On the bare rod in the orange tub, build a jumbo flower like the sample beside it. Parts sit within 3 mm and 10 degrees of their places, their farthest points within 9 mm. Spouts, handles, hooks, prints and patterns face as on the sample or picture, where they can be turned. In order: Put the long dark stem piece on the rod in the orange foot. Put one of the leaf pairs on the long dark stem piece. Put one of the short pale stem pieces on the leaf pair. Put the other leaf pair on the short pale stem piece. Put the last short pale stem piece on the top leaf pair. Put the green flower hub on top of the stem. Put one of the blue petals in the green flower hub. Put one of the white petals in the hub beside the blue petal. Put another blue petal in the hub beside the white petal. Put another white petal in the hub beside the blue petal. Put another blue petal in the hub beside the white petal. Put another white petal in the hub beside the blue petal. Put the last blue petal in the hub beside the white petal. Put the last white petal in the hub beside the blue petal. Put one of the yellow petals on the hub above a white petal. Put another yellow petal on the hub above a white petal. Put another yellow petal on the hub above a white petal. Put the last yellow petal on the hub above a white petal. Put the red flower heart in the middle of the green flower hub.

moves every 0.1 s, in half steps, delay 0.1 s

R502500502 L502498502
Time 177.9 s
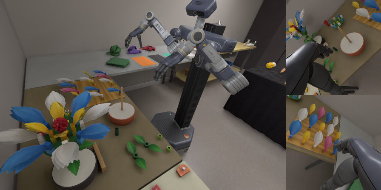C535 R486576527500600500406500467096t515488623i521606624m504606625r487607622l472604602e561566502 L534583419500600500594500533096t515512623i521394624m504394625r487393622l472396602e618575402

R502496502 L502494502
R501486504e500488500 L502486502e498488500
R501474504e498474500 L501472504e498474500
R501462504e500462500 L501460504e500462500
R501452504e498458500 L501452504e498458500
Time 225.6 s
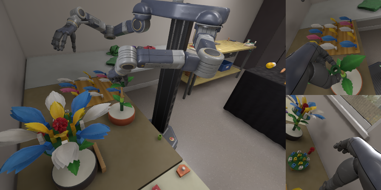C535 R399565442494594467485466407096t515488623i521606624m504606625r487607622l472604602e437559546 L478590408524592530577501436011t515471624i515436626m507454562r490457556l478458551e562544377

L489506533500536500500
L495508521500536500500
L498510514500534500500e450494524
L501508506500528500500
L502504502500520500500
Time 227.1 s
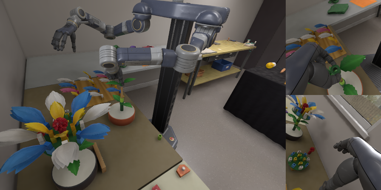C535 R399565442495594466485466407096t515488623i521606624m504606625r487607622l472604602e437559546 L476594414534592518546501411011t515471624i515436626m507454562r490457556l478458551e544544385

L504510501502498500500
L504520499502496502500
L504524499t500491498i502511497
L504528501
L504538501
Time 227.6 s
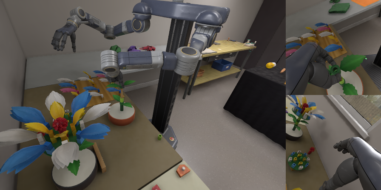C535 R399565442494594467485466407096t515488623i521606624m504606625r487607622l472604602e437559546 L476598414533592520548502412012t515472624i515436626m507454562r490457556l478458551e545547385

L504548503
L504554501e490520511
L504556501
L502544500
L504532501
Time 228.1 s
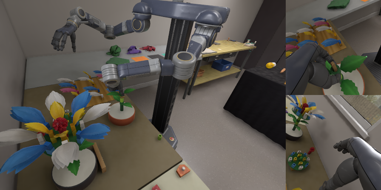C535 R399565442494594467485466407096t515488623i521606624m504606625r487607622l472604602e437559546 L476612414533592520548502412012t515472624i516436626m507454562r490457556l478458551e544553387

L504516501
hold
L502498500500500500500
hold
hold
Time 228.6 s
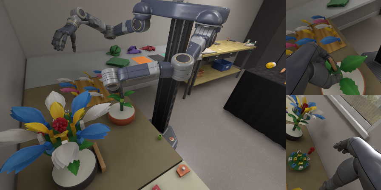C535 R399565442494594466485466407096t515488623i521606624m504606625r487607622l472604602e437559546 L476615414533592520548502412012t515472624i516436626m507454562r490457556l478458551e543555388

L504500501500496500500
L504498501500492500500
hold
Lt501493498i501507498
Lt500498499i500503499
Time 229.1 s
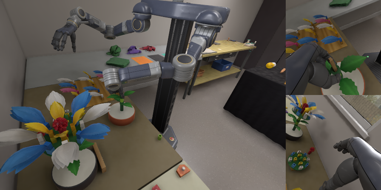C535 R399565442494594466485466407096t515488623i521606624m504606625r487607622l472604602e437559546 L476615414533592521551502414012t515472624i516436626m507454562r490457556l478458551e544555387

Lt500501500i500499500
Lt500502500i500498500
Lt500503500i500497500
Lt500504500i500496500
Li500496500m500501505r500502504l500501504
Lt501501500m500501506r500501503l500501503
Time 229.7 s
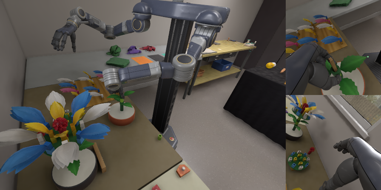C535 R399565442494594466485466407096t515488623i521606624m504606625r487607622l472604602e437559546 L476615414533592521551502414017t514476624i516432626m507454562r490457556l478458551e544555387

L502496500t501502500i500497500m500500506r500502507l501502506
L500476500t500503500i499497500m499500506r500501504l500501503
L496456497m499501505r500500504l500500503
L482454487m500500502r500500502l500500502
L469458481500498500500t500498500i500502500m500500502r500500502e458472520
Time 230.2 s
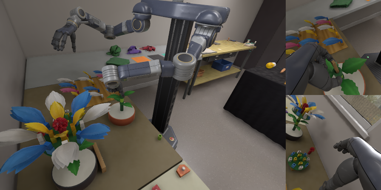C535 R399565442494594467485466407096t515488623i521606624m504606625r487607622l472604602e437559546 L475610414533592521551502414023t515479624i515427626m506456572r490459563l478460557e544553387

L474454484500492500500m500500502e476468508
L488450488500484502500r500500501l501500501e504474488
L508450487500478502500r500501501e537480471
L529452484500472500500
L550466478500470500500r500501501
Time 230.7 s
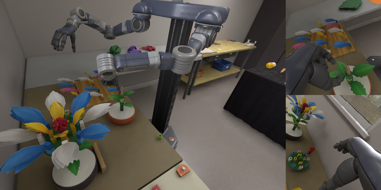C535 R398566443495594466485466407096t515488623i521606624m504606625r487607622l472604602e437559546 L469598410530592524560502420020t515477624i515429626m506456574r490459565l479461559e543546386

L561482471500468500500
L559494471500472500500
L555502474502476500500e578502480
L562516469500474500500
L571528463500468500500
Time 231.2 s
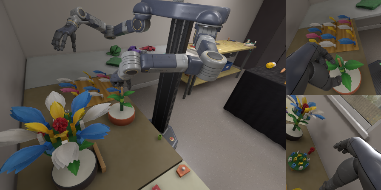C535 R399565442494594466485466407096t515488623i521606624m504606625r487607622l472604602e437559546 L483594402522592531579502439020t515477624i515429626m506456574r490460566l479461559e568546376

L577540462500462500500
L579548462500462500500e606526511
L575554463500462500500e598526520
L570560465500462500500e591526527
L568564466498462500500
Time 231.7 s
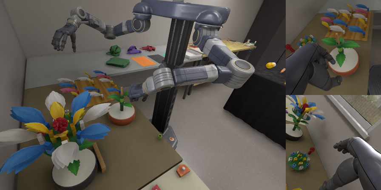C535 R399565442494594466485466407096t515488623i521606624m504606625r487607622l472604602e437559546 L502605392510592537595502470020t515477624i515429626m506456574r490460566l479461559e597553377

L568566466498462498500
L568564468500462498500
L566562470500462500500e565526547
L561560471498462500500e558522546
L555558472498464500500e548520544
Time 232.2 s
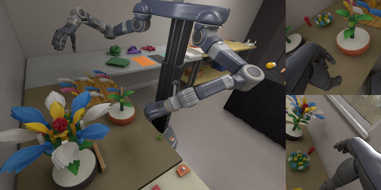C535 R399565442494594466485466407096t515488623i521606624m504606625r487607622l472604602e437559546 L520623382497592538600501507020t515477624i515429626m506456574r490460566l479461559e619561389

L548552477500462500500
L544548481500462498500
L537540486500462498500
L528532488498464500500
L517522495498470500500
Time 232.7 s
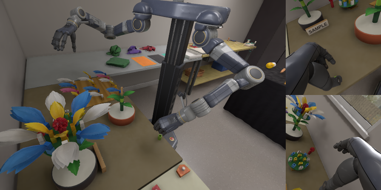C535 R399565442494594467485466407096t515488623i521606624m504606625r487607622l472604602e437559546 L532637376484592535591500542020t515477624i515429626m506456574r490460566l479461559e631566400

L508512499500476500500e510488502
Le505488495
hold
hold
hold
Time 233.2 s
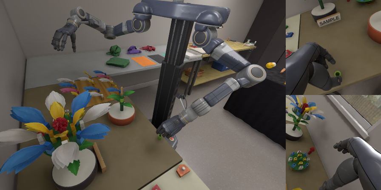C535 R399565442494594467485466407096t515488623i521606624m504606625r487607622l472604602e437559546 L534641375478593531582500557020t515477624i515429626m506456574r490460566l479461559e633565402

L502524500
L502546498498498498500t500496500i500506500
L502552500t500495500i500507500
L502544500500500500500t500495500i500507499
L502526500t500495500i500508499
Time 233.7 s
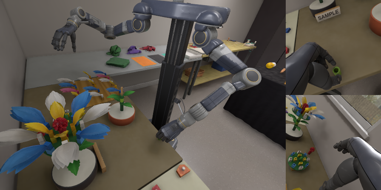C535 R399565442494594467485466407096t515488623i521606624m504606625r487607622l472604602e437559546 L534650374479593530582500557013t515474624i515434626m506456574r490460566l479461559e631570404

Lt500496500
Lt500496500
Lt500497499
Lt500492498i501507498m500500498r500499498l500500498
Lt501489496i502511496m500500497r500500497
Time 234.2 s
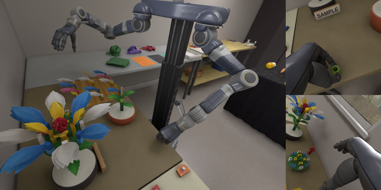C535 R399565442494594467485466407096t515488623i521606624m504606625r487607622l472604602e437559546 L534652374479593531582500557009t515471625i515438626m506456574r490460566l479461559e630573405

Lm500500497r500500497l501500497
Lt501488497i502512496m500500497r500500497
L500498502m500500497r500500497l501499498
Lm500500497r500500497l500500498
L500500500m500500497r500500497l500500498
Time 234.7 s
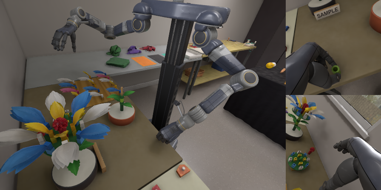C535 R399565442494594467485466407096t515488623i521606624m504606625r487607622l472604602e437559546 L534652374479593531582500557008t515470624i516440625m506456569r490460561l479460555e630572405

hold
Lm500500497r500499497l500499498
hold
L499488504t501489497i501510497m500500497l500499498
L497470504t501490498i501509498m500500497r499499499
L489448508500502500500m500499498l500499499e505464479
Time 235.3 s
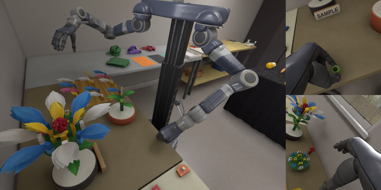C535 R399565442494594467485466407096t515488623i521606624m504606625r487607622l472604602e437559546 L534651374479593531582500557008t515470624i516440625m506456565r490459557l479459552e630572404

L473430520500506500500t501491498i501509498r500499499e501452466
L459422530500506500500t501492498r500498499e494450461
L452418535500506500500i501508497
L450416537500506500500
L448418536500506500500m500500501r500500501
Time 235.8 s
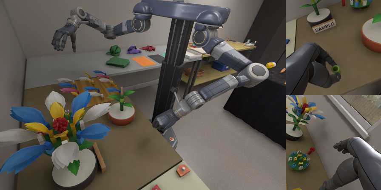C535 R399565442494594467485466407096t515488623i521606624m504606625r487607622l472604602e437559546 L525633380480593531584500554008t515470625i515439626m506455563r490457556l478458551e630560396

L446418536500506502500
L445420538500506502500i501508498e464472462
L445422540502506500500l500500501
L445422540502506500500
L443424542500508500500t501493498
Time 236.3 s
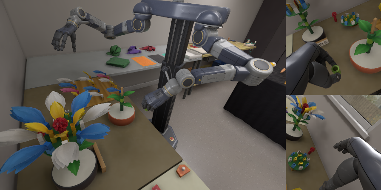C535 R399565442494594467485466407096t515488623i521606624m504606625r487607622l472604602e437559546 L510610390482593532587500549008t515470624i515439626m507455564r490457557l478458551e621553386

L439428543500508500500e429472460
L434436544500506500500e423470462
L432446546500506502500e416476468
L438462545500506502500e419482477
L450480537e431488485
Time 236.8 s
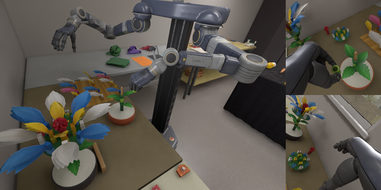C535 R399565442494594467485466407096t515488623i521606624m504606625r487607622l472604602e437559546 L493592402484593533590500543008t515470624i515439626m507455564r490457557l478458552e601545376

L455494531500504500500
L450502535500506500500
L454510533500508502500
L468516525500512502500
L484516514500510500500
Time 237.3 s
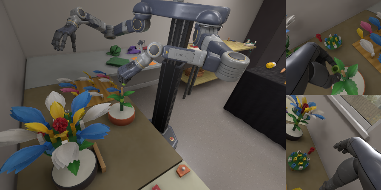C535 R399565442494594467485466407096t515488623i521606624m504606625r487607622l472604602e437559546 L478591412486593534593500538008t515470624i515439626m507455564r490457557l478458552e583545374

hold
hold
L504498501500500502500
hold
L502500500
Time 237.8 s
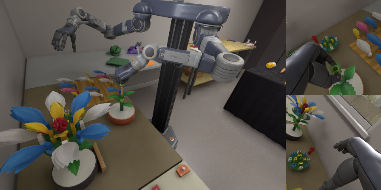C535 R399565442494594467485466407096t515488623i521606624m504606625r487607622l472604602e437559546 L476593414488593534594500534008t515470624i515439626m507455564r490457557l478458552e580546374

L502504500500500502500
L502512500499500506500e508510501
L504518501499500508500e510516504
L504522501e506516503
L504524501e504514503
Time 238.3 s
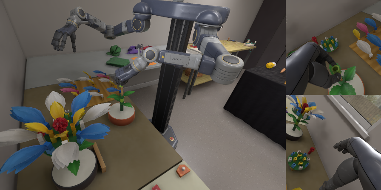C535 R399565442495594466485466407096t515488623i521606624m504606625r487607622l472604602e437559546 L475595413485593534594503533008t515470624i515439626m507455564r490457557l478458552e582549375

L502530500
L502536500
L502544500
L502542500
L502532500
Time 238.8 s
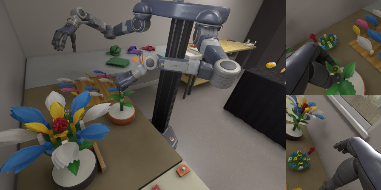C535 R399565442494594466485466407096t515488623i521606624m504606625r487607622l472604602e437559546 L476605414484593534594504533009t516471624i516440625m507455564r490457557l478458552e583554376

L502518500
hold
hold
hold
Ri499500500m500493500r500499500
Ri497500500m500467494r500480501l501492504
